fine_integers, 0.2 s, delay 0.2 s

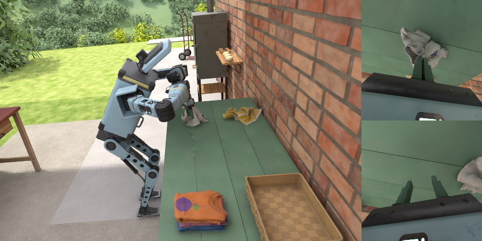R 426 -240 952, 15 -9 -98, -33 93 -13, 48. L 399 1 952, 33 -10 -94, 8 99 -8, 3. Base. Camera 381 -1815 1717, -1 89 -45, 100 -3 -9
42570,-24018,95242,-5245,29547,-1673,4837,39934,136,95152,924,27953,-1289,337,0,0,0

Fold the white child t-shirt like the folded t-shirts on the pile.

42567,-24025,95220,-5245,29552,-1677,4836,43978,1413,101418,1841,26673,-2709,496,15,15,-2
